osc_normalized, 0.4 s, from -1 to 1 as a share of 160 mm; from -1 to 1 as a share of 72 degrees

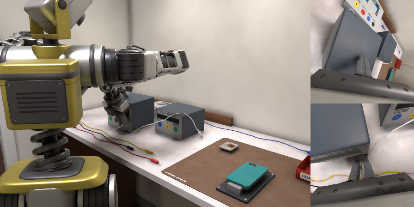R 330 -187 53, 31 -27 -91, -69 -72 -1, 15. L 431 -203 156, -5 -61 -79, -50 -67 55, 0. Base. Camera -759 -220 435, 96 -9 -26, -10 -100 0

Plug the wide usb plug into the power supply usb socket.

[-0.062, 0.041, 0.002, 0.019, 0.026, 0.007, 1.00, 0.051, -0.025, 0.111, -0.035, -0.017, 0.013, 1.00, 0.000, 0.000, 0.000]
